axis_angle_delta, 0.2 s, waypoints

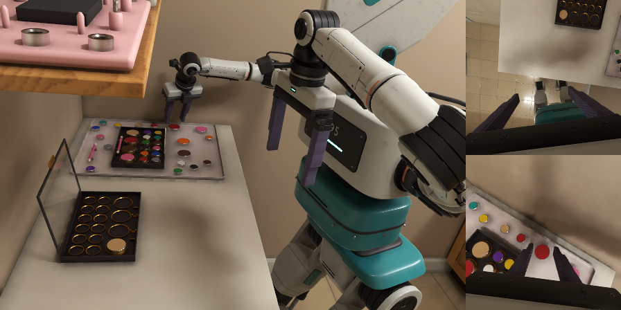R 300 -677 47, 5 -39 -92, -99 -13 0, 53. L 291 64 293, 0 0 -100, 0 -100 0, 128. Base. Camera 713 643 683, -40 -78 -49, -91 40 11

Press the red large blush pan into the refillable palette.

right position: 0.2 0.0 -1.6
left position: 0.0 0.0 0.0
base: 0.0 0.0 0.0
